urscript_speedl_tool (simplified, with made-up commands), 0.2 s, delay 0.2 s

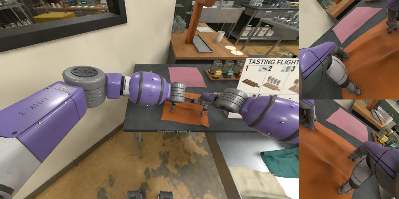R 291 466 333, 0 100 2, 17 -2 99, 83, tips 15 -3 124, 21 97 127, 4 94 125, -13 92 121. L 132 465 365, 1 100 1, -17 2 -99, 89, tips 15 5 125, 21 -99 125, 4 -99 125, -13 -100 122. Base. Head 0 50. Camera 1330, 0 76 64, 100 0 0

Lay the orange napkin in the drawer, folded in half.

right: speedl(in_tool([0.000, 0.004, -0.007, 0.00, 0.00, 0.00]), a=5)
right: rq_move(36)
right: set_thumb([0.000, 0.000, 0.000])
right: set_index([0.000, 0.000, 0.000])
right: set_middle([0.000, 0.000, 0.000])
right: set_ring([0.000, 0.000, 0.000])
left: speedl(in_tool([-0.002, -0.006, -0.008, 0.00, 0.00, 0.00]), a=5)
left: rq_move(18)
left: set_thumb([0.002, 0.007, 0.000])
left: set_index([0.000, 0.000, 0.000])
left: set_middle([0.000, 0.000, 0.000])
left: set_ring([0.000, 0.000, 0.000])
set_base([0.000, 0.000, 0.00])
set_head([0.00, 0.00])
